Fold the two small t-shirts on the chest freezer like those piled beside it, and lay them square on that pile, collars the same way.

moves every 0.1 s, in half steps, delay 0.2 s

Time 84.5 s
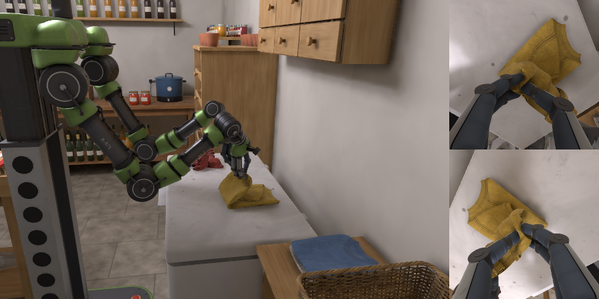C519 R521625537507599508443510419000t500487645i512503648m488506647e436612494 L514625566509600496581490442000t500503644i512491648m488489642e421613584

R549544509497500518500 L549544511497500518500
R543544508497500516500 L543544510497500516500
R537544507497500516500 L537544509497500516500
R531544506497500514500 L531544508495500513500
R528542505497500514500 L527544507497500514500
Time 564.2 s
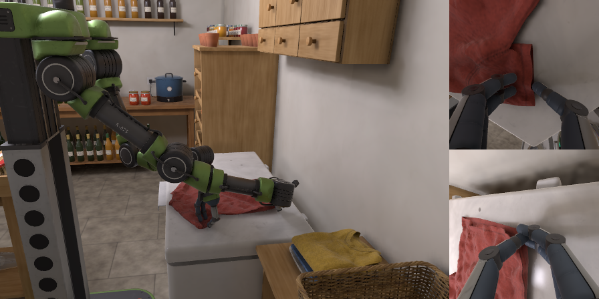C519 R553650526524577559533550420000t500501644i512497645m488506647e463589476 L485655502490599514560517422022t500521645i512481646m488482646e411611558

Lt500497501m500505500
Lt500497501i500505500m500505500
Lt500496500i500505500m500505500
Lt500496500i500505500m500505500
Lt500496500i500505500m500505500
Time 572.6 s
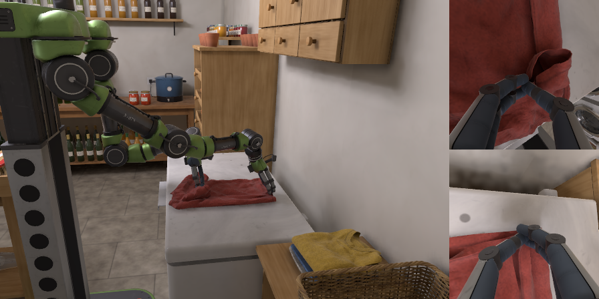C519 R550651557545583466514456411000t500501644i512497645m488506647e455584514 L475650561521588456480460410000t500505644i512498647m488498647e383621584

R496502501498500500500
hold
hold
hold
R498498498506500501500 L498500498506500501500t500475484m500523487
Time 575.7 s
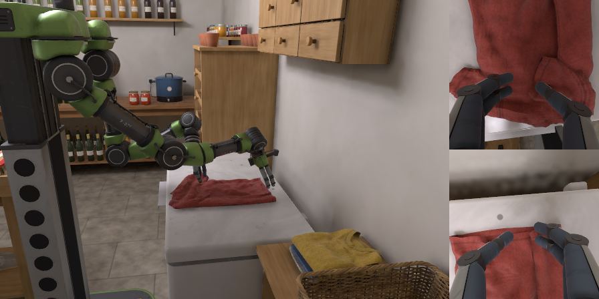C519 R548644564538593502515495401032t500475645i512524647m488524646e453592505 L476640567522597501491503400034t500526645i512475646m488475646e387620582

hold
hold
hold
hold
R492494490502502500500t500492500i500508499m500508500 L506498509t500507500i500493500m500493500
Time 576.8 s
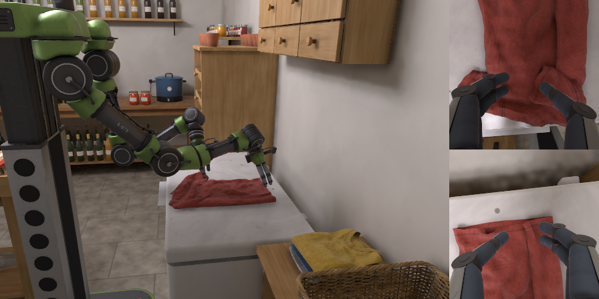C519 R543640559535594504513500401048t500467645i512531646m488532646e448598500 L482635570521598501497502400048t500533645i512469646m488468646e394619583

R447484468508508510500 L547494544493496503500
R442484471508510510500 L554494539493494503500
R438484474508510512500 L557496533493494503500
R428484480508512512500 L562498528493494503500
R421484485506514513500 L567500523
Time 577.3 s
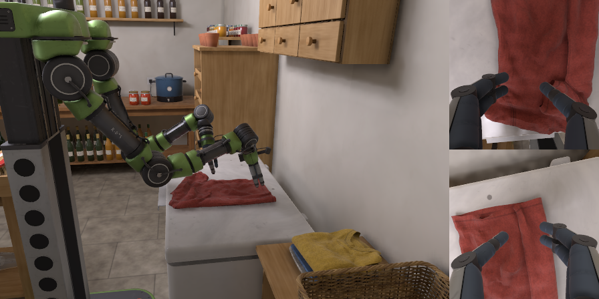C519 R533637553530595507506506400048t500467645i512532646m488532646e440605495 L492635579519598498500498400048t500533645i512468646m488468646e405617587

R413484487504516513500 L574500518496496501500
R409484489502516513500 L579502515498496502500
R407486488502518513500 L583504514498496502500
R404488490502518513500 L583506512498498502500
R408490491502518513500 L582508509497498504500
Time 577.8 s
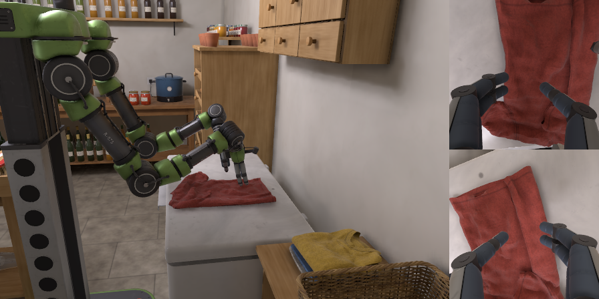C519 R516634550522597508496509401048t500467645i512532646m488532646e429612491 L506635584517598495503494400048t500533645i512468646m488468646e418611590

R412494491502516513500 L578508509
R419496499500514510500 L575510504499498504500
R424498506498512508500 L569510499499498504500
R430500515497512506500 L565512492499498504500
R433500522497512506500 L560512487499498504500
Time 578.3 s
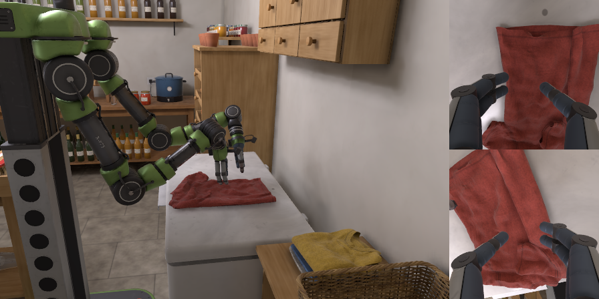C519 R498633548515599507483509402048t500467645i512532646m488532646e418616488 L523637586514599493505493400048t500533645i512468646m488468646e433602592

R437500529497510506500 L554514482499500504500
R443500534497510504500 L549514477499500504500
R449500535497508504500 L545514476499500504500
R455500534497508504500 L539514475499500504500
R459502531497508504500 L535514476499500504500
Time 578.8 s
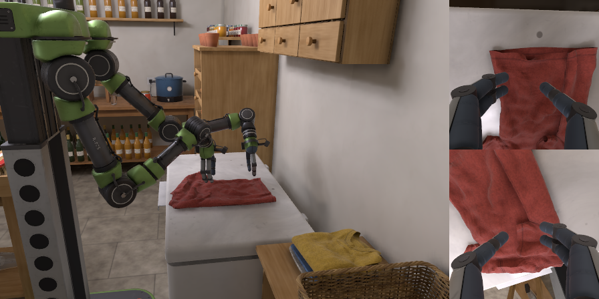C519 R485633554512599504475507403048t500467645i512532646m488532646e412618488 L535641583510599493506492400048t500533645i512468646m488468646e444592592

R466502528 L530512479
R476502520 L519506485
R486500510500502500500
hold
L498498498
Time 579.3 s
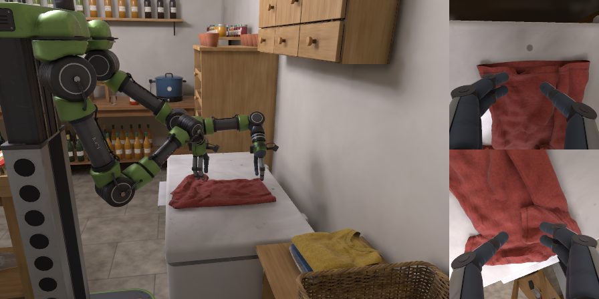C519 R478633560510599502471505404048t500467645i512532646m488532646e410618489 L542643579508599492506492401048t500533645i512468646m488468646e451585591

hold
hold
B500504500
B500516500
B500531500
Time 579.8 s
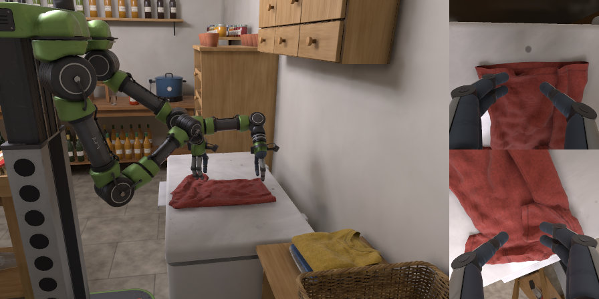C519 R478633560511599502471505404048t500467645i512532646m488532646e410618489 L542644578508599492506492401048t500533645i512468646m488468646e451585590

R498500510498500500500 B499542500
B499545500
B500541501
B500529501
B500512500
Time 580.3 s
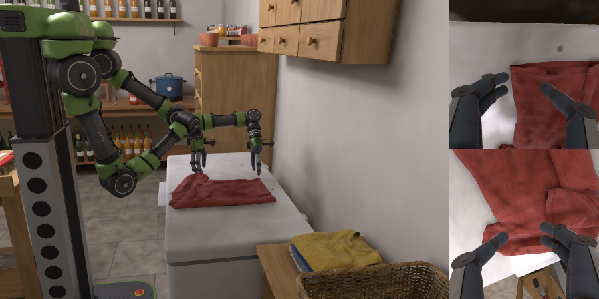C519 R475633579511599501471504404048t500467645i512532646m488532646e408618506 L539644598508599492506491401048t500533645i512468646m488468646e448585607

hold
hold
R497498495
hold
hold
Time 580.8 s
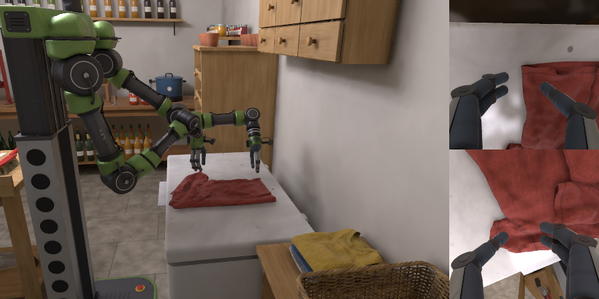C519 R475633582510599502471505405048t500467645i512532646m488532646e407618513 L539643600508599493506492400048t500533645i512468646m488468646e447585614

hold
hold
hold
hold
hold
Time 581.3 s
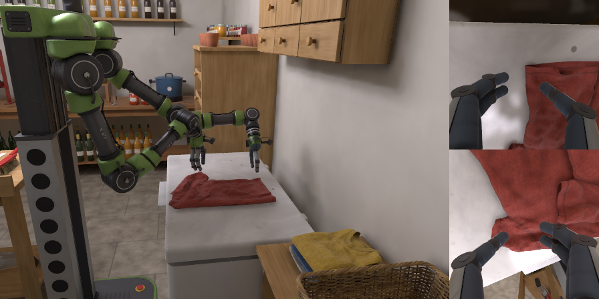C519 R474633584510599501471504404048t500467645i512532646m488532646e407618513 L539644602508599492506492401048t500533645i512468646m488468646e447585614

hold
hold
L498504500
L498508500
L498516498
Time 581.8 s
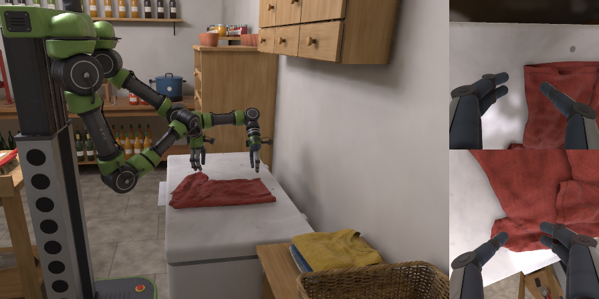C519 R474633583510599501471504404048t500467645i512532646m488532646e407618513 L539644602508599492506492401048t500533645i512468646m488468646e447585614

L498520500
L498524500
L500526500
L498526500
L498526500
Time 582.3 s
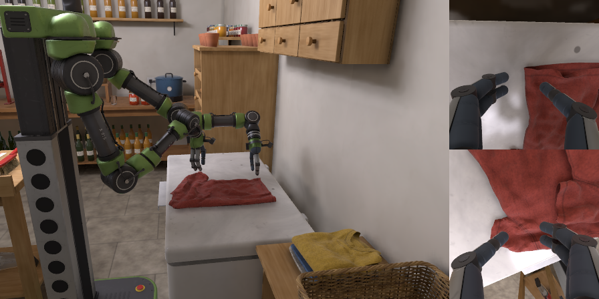C519 R474633583510599501471504404048t500467645i512532646m488532646e407618513 L539648602508599492506492401048t500533645i512468646m488468646e448584614

L498526500
L498524500502500502500
L498520498
L496516497500500500500
hold
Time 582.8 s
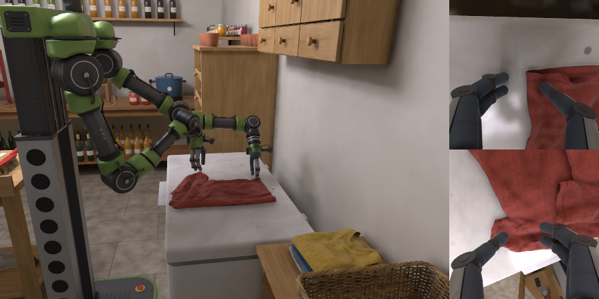C519 R474633583510599501471504404048t500467645i512532646m488532646e407618513 L539654602507599493506492400048t500533645i512468646m488468646e450581614

L496504499
hold
hold
Lm500500501
hold
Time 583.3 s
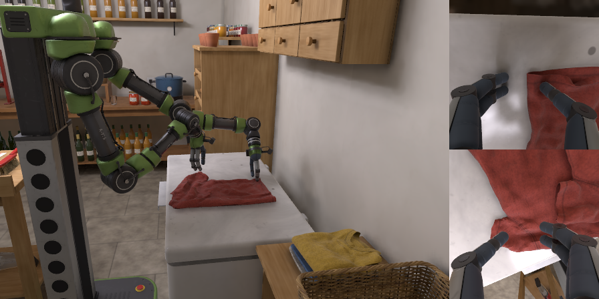C519 R474633583510599501471504404048t500467645i512532646m488532646e407618513 L539655602508599493506492400048t500533645i512468646m488468646e450581614

L497500495t500495500i500505500m500504501
L496502487496500499500m500505500
L497502483494500499500t500495500m500505500
L497502483492500500500t500495500i500504500m500505500
L496502487t500495500i500504500m500504500
L496502489492500500500t500495500i500504500m500504500
L496502489492500498500t500495500i500504500m500504500
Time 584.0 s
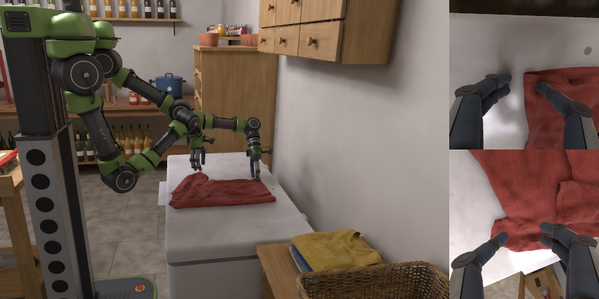C519 R474633583510599501471504404048t500467645i512532646m488532646e407618513 L539655601507599490506490401037t500527645i512474646m488472646e451580614

L496502489492500498500t500495500i500504500
L496502489490502498500t500495500i500504500m500504500
L496502489488502498500t500495500i500504500m500504501
L496504491488500500500t500495500i500504500
L496504491488500500500t500495500i500504500m500503501
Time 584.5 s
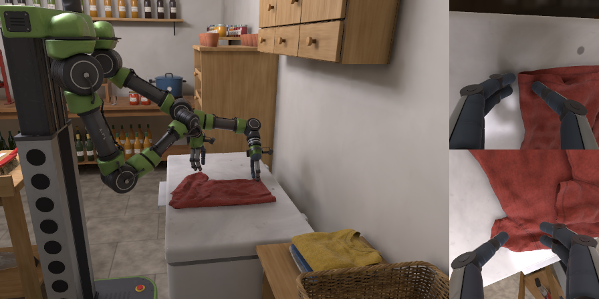C519 R474633583511599501471504404048t500467645i512532646m488532646e407618513 L540655599508599485506485401024t500519645i512480646m488476646e452578615

L495504493490500500500t500495500i500504500m500503501
Lt500495500i500504500m500503501
Lt500495500i500504500m500503501
L493502495t500495500i500504500m500503501
Lt500495500i500504500m500503501
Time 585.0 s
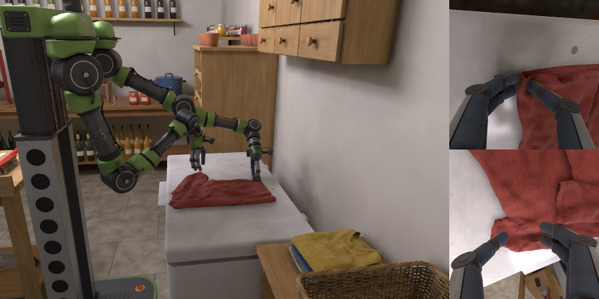C519 R474633583511599501471504404048t500467645i512532646m488532646e407618513 L540655598508598479506479402012t500513645i512485646m488482645e454575616

Lt500495500i500504500m500503501
Lt500495500i500504500m500503501
Lt500495500i500504500m500503501
Lt500495500i500505500m500503501
Li500506500m500504501
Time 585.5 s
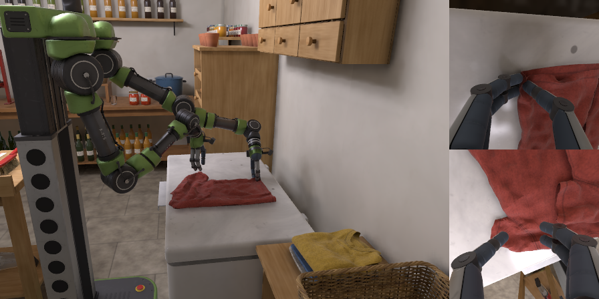C519 R474633583510599501471504404048t500467645i512532646m488532646e407618513 L540655598508597479505478403000t500505646i512490647m488488646e453576616

Lt500498499i500507499m500504500
Li500508499m500505500
Li500509498m500506499
Lm500505500
Li500504498m500506500
hold
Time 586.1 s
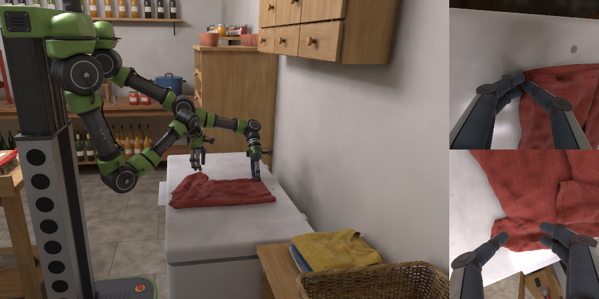C519 R474633583510599501471504404048t500467645i512532646m488532646e407618513 L540655598508597479505478403000t500507647i512493648m488492647e453576616

R497500504 L494500497496500497500m500506499
R496502509 L494498497491500494500t500491496i500508497m500505498
R495504517500502500500 L494498499487500491500t500480490i500516493m500513494
R494506521 L494496499484500489500t500471482i500523488m500520489
R493508525 L494494501482500486500t500469479i500525486m500522487
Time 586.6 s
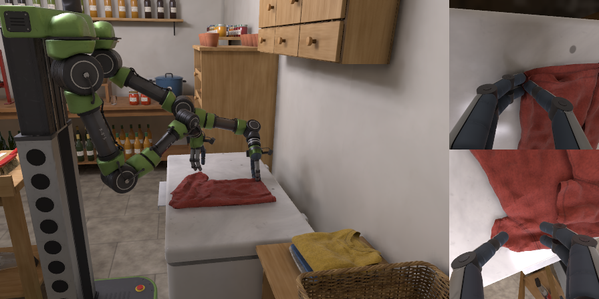C519 R474633584510599501471504404048t500467645i512532646m488532646e407618513 L540655597509597477505476403000t500508647i512494648m488494648e452577616

R491508527500502500500 L494492499478500486500
R490510529500502502500 L494490499477498483500
R492512531 L494490501477498483500t500471481
R492514533498502502500 L494490501475498483500
R494514533 L494490499475500483500
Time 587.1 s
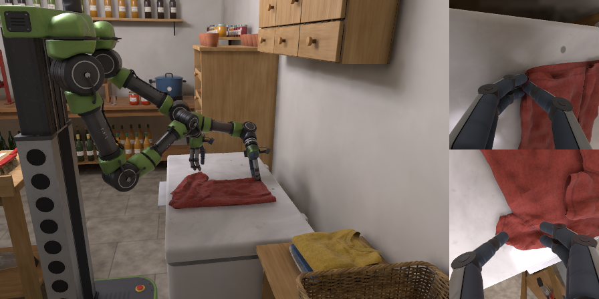C519 R473635590510600501469504405048t500467645i512532646m488532646e408617516 L539654597519591463502462408000t500505646i512496647m488495646e446584620

R493514535498502502500 L496490499477500483500
R493514535500502502500 L496490499476500485500
R495516536497504504500 L494492499478500486500
R496516534497502507500 L494492499480500486500
R496516534494502509500 L494492499482498488500
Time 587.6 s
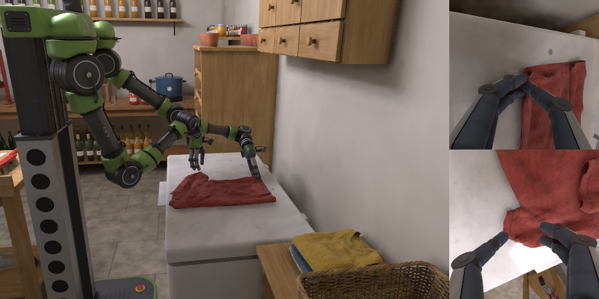C519 R472638597509600499468502405048t500467645i512532646m488532646e409616520 L539653597528582450498448415000t500505646i512496647m488495647e445586622

R496518530494502509500 L496492499486498489500
R498516530495502507500
R499516528497502507500 L496496497494500497500
R499514526497502507500
R498514522497502507500
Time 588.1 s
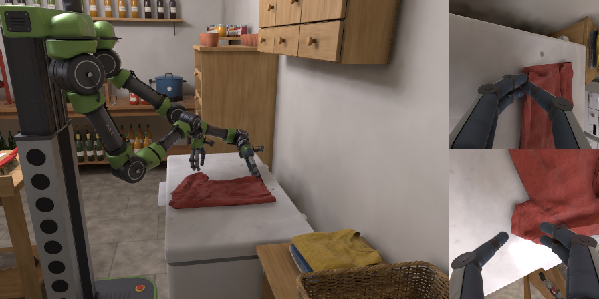C519 R471642604503600495467497406048t500467645i512532646m488532646e412613525 L539651597535573441494439421000t500505646i512496647m488495647e444586624

R498512520497500506500
R499510516497500506500
R498506510
hold
R498500500
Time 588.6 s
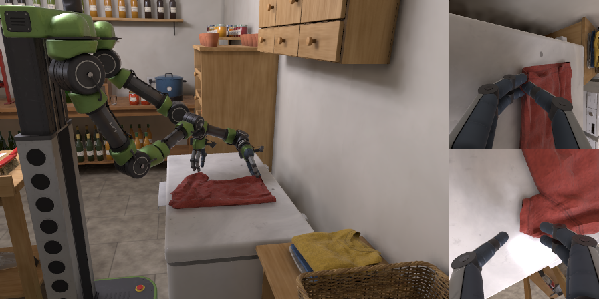C519 R471646609498600492466492406048t500467645i512532646m488532646e415611531 L539651597535572440494438422000t500505646i512496647m488495647e445584625

hold
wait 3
L493494497
hold
hold
hold
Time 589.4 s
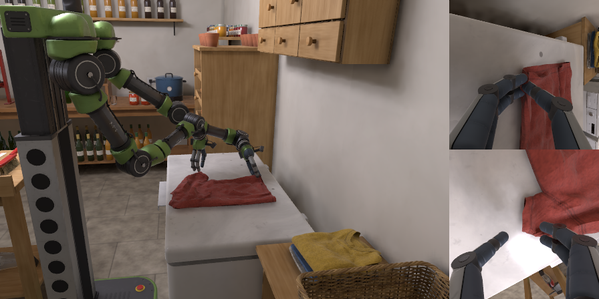C519 R471646609497600492466492406048t500467645i512532646m488532646e416610531 L539651597535572440494438422000t500505646i512496647m488495647e444586624

hold
hold
R500504498
R500510498
R502516498498500500500
R502520498
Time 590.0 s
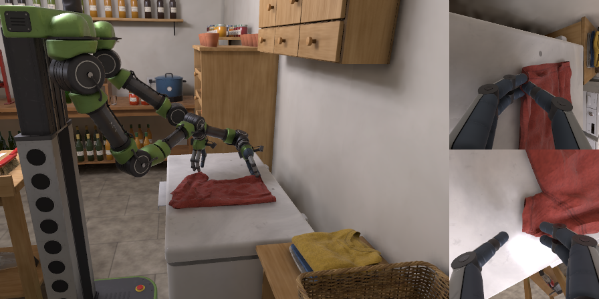C519 R471647609497600492466492406048t500467645i512532646m488532646e416610531 L539651597535572440494438422000t500505646i512496647m488495647e444586624

R502524498498500502500
R500526498498500502500
R501526496
R498524498
R498522498
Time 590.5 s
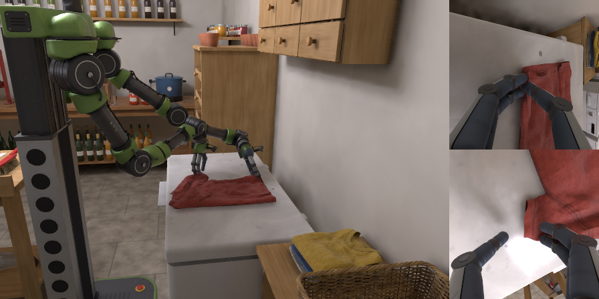C519 R472651610496599490466490406048t500467645i512532646m488532646e416610531 L539651597535572440494438422000t500505646i512496647m488495647e444586624

R498516498
R498510498
hold
hold
R496502491496500501500t500504500i500496500m500496500
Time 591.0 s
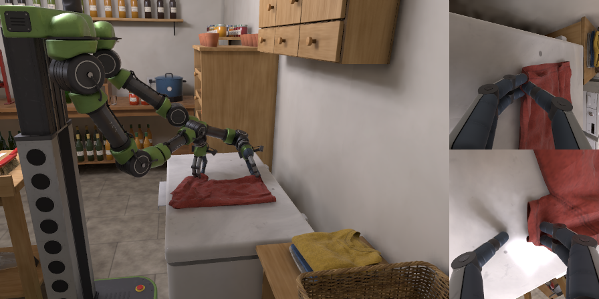C519 R472655610496599490466490406048t500467645i512532646m488532646e416610531 L539651597535572440494438422000t500505646i512496647m488495647e444586624

R493502484493500503500t500505500i500495500m500495500
R493504482491500502500
R493504484491500502500t500505500i500495500m500495500
R494504487491500502500t500504500i500495500m500495500
R494504487491500504500t500504500i500495500
R494504487491500504500t500504500i500495500m500496500
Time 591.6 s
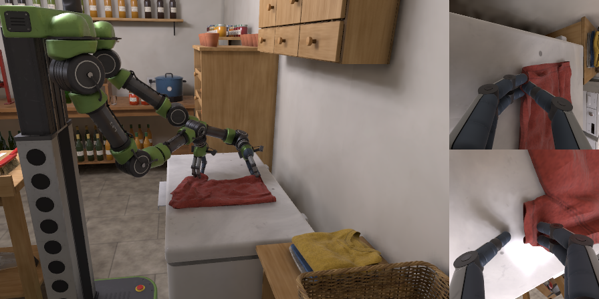C519 R472655608496599487466487407039t500471645i512527646m488527646e416610531 L539651597535572440494438422000t500505646i512496647m488495647e444586624

R494504489489500504500t500504500i500495500m500496500
R494504489487500504500t500504500i500495500m500496500
R494504489485500505500t500504500i500495500m500496500
R494504489485500505500t500503501i500495500m500496500
R496504491487500506500t500503501i500495500m500496500
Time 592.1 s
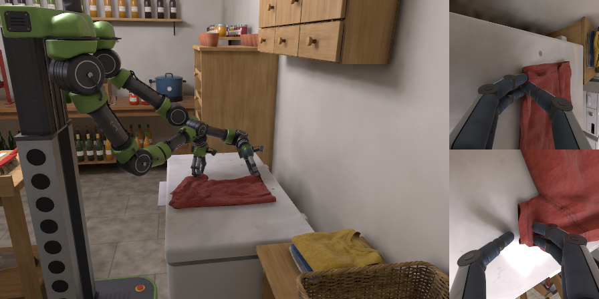C519 R471655606494598482467481408027t500476645i512520646m488521646e416610532 L539651597535572440494438422000t500505646i512496647m488495647e444586624

R495504493t500503501i500495500m500496500
Rt500503500i500495500m500496500
Rt500504500i500495500m500496500
Rt500503501i500495500m500496500
Rt500503501i500495500m500496500
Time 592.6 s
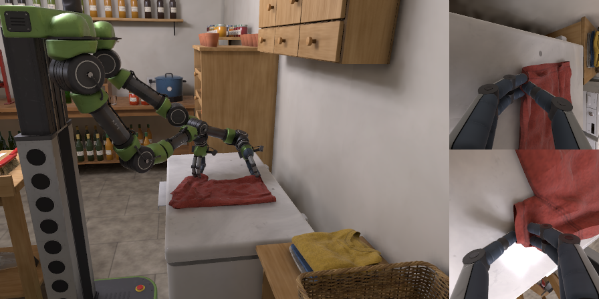C519 R471655605491596475467473409013t500483645i512512647m488514646e418608535 L539651597535572440494438422000t500505646i512496647m488495647e444586624

Rt500503501i500495500m500496500
Rt500504500i500495500m500496500
Rt500504500i500495500m500496500
Rt500504500i500494499m500495500
Rt500504500m500495500
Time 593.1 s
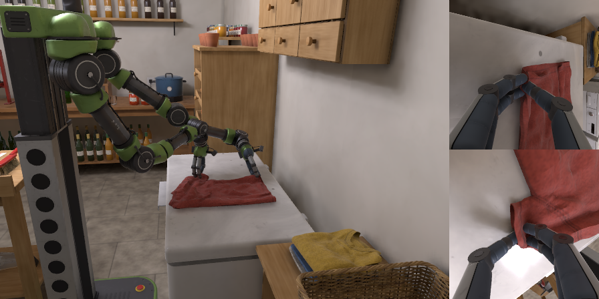C519 R470655605491596474467473409002t500488645i512506647m488510646e418608535 L539651597535572440494438422000t500505646i512496647m488495647e444586624

R498500498t500504500i500496499m500495500
Rt500505500m500495500
Rt500501500i500498499m500497500
Rt500511495i500489495m500491496
Rt500521488i500480490m500482490
R497498495500500498500t500528482i500475486m500477486
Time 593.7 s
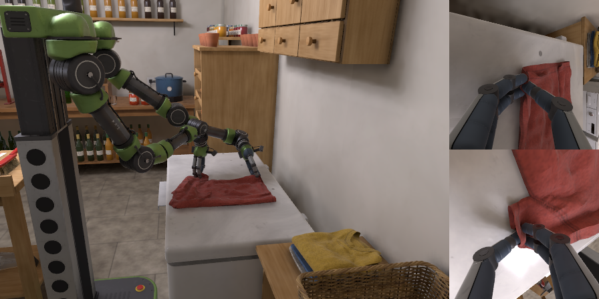C519 R470655605491596474467473410000t500493646i512504647m488504647e418608535 L539651597535572440494438422000t500505646i512496647m488495647e444586624

R498494491503498496500 L497494495502500500500
R496488489503496493500t500526484m500479488 L497494495504500501500
R497484485506494491500 L497494495
R497482483506492489500 L497492495504498499500
R497480481507492487500 L497492495504498499500
R497478481509492487500 L497492493506498501500
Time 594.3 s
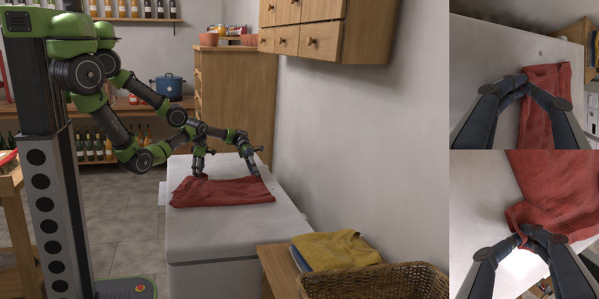C519 R470654604494597476468475409000t500495644i512502647m488502646e416609533 L539651597534573441494439421000t500505646i512496647m488495647e443587624

R498478479509490485500 L497492493506498501500
R498476477509490485500 L499490494506498501500
R499474475509490487500 L499492494508498502500
R499470473508490489500 L499490494510498502500
R499468471509490494500 L500490492512496502500
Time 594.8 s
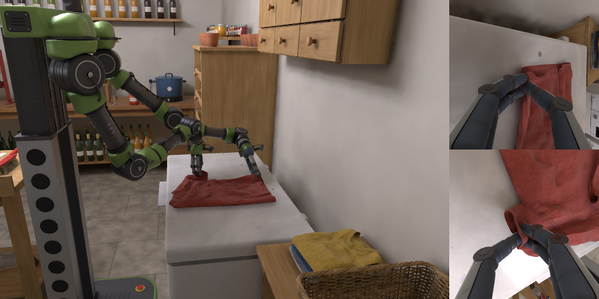C519 R470650600505598481472483405000t500495644i512502647m488502646e412613527 L539650596535575444495441419000t500505646i512496647m488495647e440591622

R502466468511488498500 L500490490516496503500
R502464466510488500500 L498490487518496503500
R502464466510488500500 L501488486518496503500
R503464464510488500500 L501488484518496503500
R505466464512488500500 L501488484518494503500
